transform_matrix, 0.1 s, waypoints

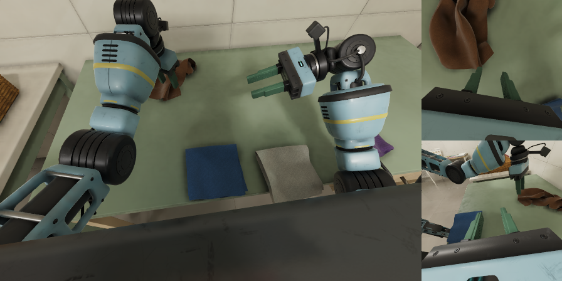R 514 -165 986, 4 94 -33, 99 -1 11, 39. L 674 63 897, 17 -14 -98, -61 -79 1, 42. Base. Head -8 58. Camera 190 -10 1282, 52 -7 -85, -14 -99 0
right matrix: -0.099 0.994 0.044 0.514 0.331 -0.009 0.944 -0.165 0.939 0.108 -0.328 0.986; gripper: 0.039
left matrix: 0.774 -0.611 0.169 0.674 -0.595 -0.792 -0.136 0.063 0.217 0.005 -0.976 0.897; gripper: 0.042
base: 0.000 0.000 0.000
head: -0.140 1.014

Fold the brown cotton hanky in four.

right matrix: -0.108 0.993 0.045 0.512 0.331 -0.007 0.943 -0.166 0.937 0.117 -0.328 0.988
left matrix: 0.773 -0.611 0.170 0.672 -0.595 -0.792 -0.136 0.063 0.218 0.004 -0.976 0.899
base: 0.032 0.000 0.000
head: -0.139 1.012
